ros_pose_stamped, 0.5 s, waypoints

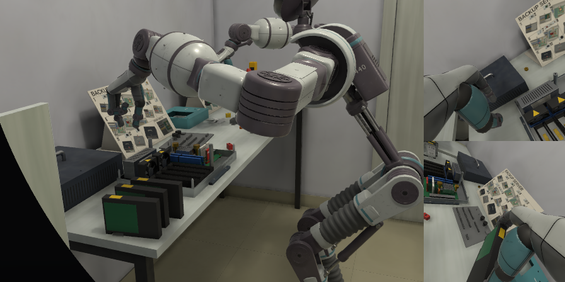R 591 -290 1000, 0 0 -100, 70 71 0, 119, tips 21 -23 146, 30 139 147, 6 139 148. L 590 463 1013, 0 0 -100, -100 0 0, 16, tips 21 -32 153, 23 -84 155, 9 -54 93. Base. Camera -138 1529 1325, 38 -88 -29, -92 -38 -4
right_pose: {position: {x: 0.5910, y: -0.2901, z: 0.9998}, orientation: {x: 0.380, y: 0.925, z: -0.001, w: 0.002}}
right_gripper: {position: 0.1190}
right_thumb: {thumb_x: 0.0214, thumb_y: -0.0231, thumb_z: 0.1458}
right_index: {index_x: 0.0302, index_y: 0.1391, index_z: 0.1468}
right_middle: {middle_x: 0.0060, middle_y: 0.1389, middle_z: 0.1484}
left_pose: {position: {x: 0.5899, y: 0.4626, z: 1.0131}, orientation: {x: 0.708, y: -0.706, z: 0.001, w: 0.001}}
left_gripper: {position: 0.0165}
left_thumb: {thumb_x: 0.0213, thumb_y: -0.0321, thumb_z: 0.1529}
left_index: {index_x: 0.0226, index_y: -0.0839, index_z: 0.1548}
left_middle: {middle_x: 0.0089, middle_y: -0.0540, middle_z: 0.0931}
base: {forward: 0.0000, left: 0.0000, turn_left: 0.000}

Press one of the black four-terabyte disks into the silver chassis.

right_pose: {position: {x: 0.5803, y: -0.2329, z: 1.0030}, orientation: {x: 0.416, y: 0.909, z: 0.004, w: 0.004}}
right_thumb: {thumb_x: 0.0194, thumb_y: 0.0000, thumb_z: 0.1519}
right_index: {index_x: 0.0288, index_y: 0.1163, index_z: 0.1528}
right_middle: {middle_x: 0.0065, middle_y: 0.1280, middle_z: 0.1507}
left_pose: {position: {x: 0.5898, y: 0.4629, z: 1.0133}, orientation: {x: 0.708, y: -0.706, z: 0.002, w: 0.001}}
left_gripper: {position: 0.0169}
left_thumb: {thumb_x: 0.0212, thumb_y: -0.0329, thumb_z: 0.1528}
left_index: {index_x: 0.0233, index_y: -0.0831, index_z: 0.1542}
left_middle: {middle_x: 0.0088, middle_y: -0.0539, middle_z: 0.0932}
base: {forward: -0.0002, left: 0.0000, turn_left: 0.000}
